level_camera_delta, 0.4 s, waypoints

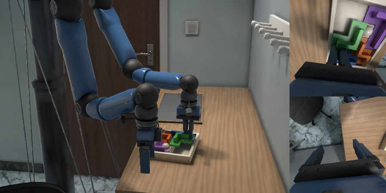R -1 548 1004, 0 100 0, 16 0 99, 94. L 173 616 1364, 0 100 0, -95 0 30, 12. Base. Camera 682, -1 31 95, 100 2 0

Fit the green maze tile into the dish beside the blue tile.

R500500500 L502519500501500500488 B500500500
